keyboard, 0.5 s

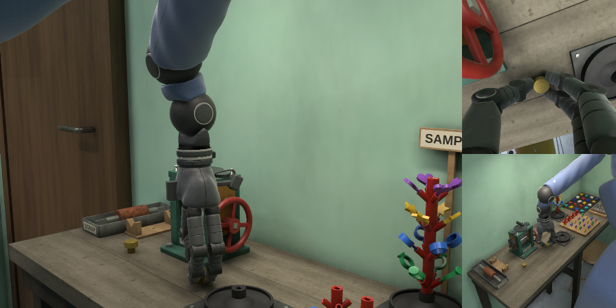R -58 324 819, 2 100 -4, 35 -4 -93, 16, tips 0 -19 176, 15 19 178, -15 19 178. Camera 1172, 0 15 99, 100 1 0

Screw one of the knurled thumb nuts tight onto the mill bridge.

> d1 r20 x15
